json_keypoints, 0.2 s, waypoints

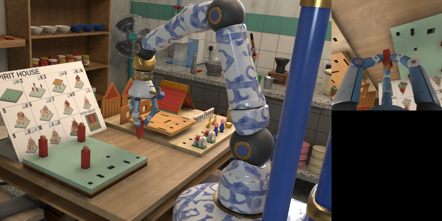R 477 -85 137, 0 0 -100, 70 71 0, 19, tips 0 -17 146, 15 9 146, -16 9 146. Base. Camera -197 866 555, 49 -81 -30, -84 -54 8
{"arm": {"points": [476.1, -84.2, 257.3, 462.8, -98.8, 137.3, 490.5, -70.8, 137.2], "thumb": [0.0, -17.3, 146.0], "index": [15.0, 8.8, 146.0], "middle": [-16.1, 9.1, 146.1]}, "base": [0.0, 0.0, 0.000]}

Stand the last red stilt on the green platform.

{"arm": {"points": [497.2, -29.5, 251.2, 489.2, -38.1, 131.2, 506.8, -20.4, 131.3], "thumb": [0.0, -9.9, 142.7], "index": [5.2, 2.7, 140.9], "middle": [-6.9, 2.6, 141.8]}}
